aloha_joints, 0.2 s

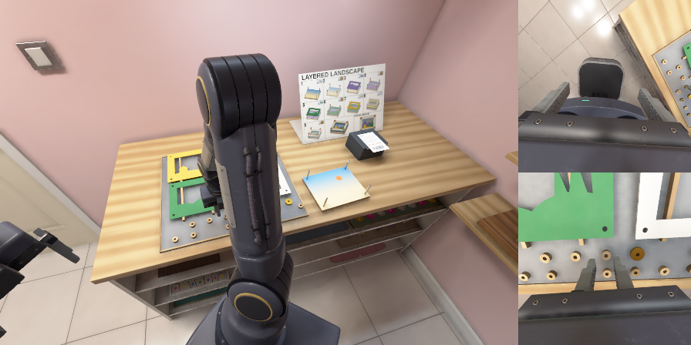R joints -8 15 -49 126 -8 31 15, 285 -391 52, 0 0 -100, -73 -68 0, 28. L joints -47 25 -5 86 -13 83 45, 377 -12 292, 0 0 -100, 0 -100 0, 110. Torso joints 479. Base. Head -64 48. Camera 5 -73 691, 29 -61 -74, -90 -43 0
[-0.817, 0.437, -0.087, 1.501, -0.222, 1.449, 0.788, 1.00, -0.142, 0.253, -0.861, 2.200, -0.147, 0.550, 0.254, 0.25, 0.479, 0.000, 0.000, 0.000, -1.126, 0.833]

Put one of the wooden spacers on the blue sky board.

[-0.817, 0.438, -0.087, 1.500, -0.222, 1.449, 0.788, 1.00, -0.126, 0.258, -0.860, 2.211, -0.144, 0.534, 0.241, 0.25, 0.479, 0.000, 0.000, 0.000, -1.123, 0.834]
